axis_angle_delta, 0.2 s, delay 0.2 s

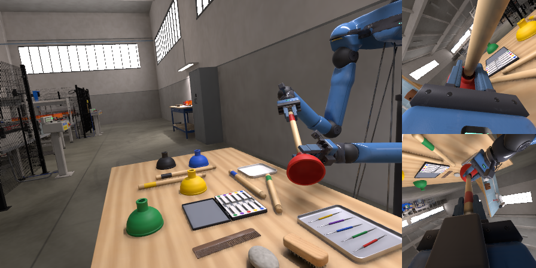R 510 -81 244, 46 78 -42, -83 55 11, 21. L 622 106 145, 98 9 17, 19 -54 -82, 31. Base. Camera 1138 746 367, -27 -95 -16, -95 28 -9

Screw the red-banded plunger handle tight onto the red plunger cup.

right position: -0.1 0.0 0.0; rotation: 0.47 0.79 -0.40 22.4; gripper: 3.1
left position: 0.0 0.0 0.0; rotation: -0.90 -0.03 -0.44 0.1; gripper: 0.0
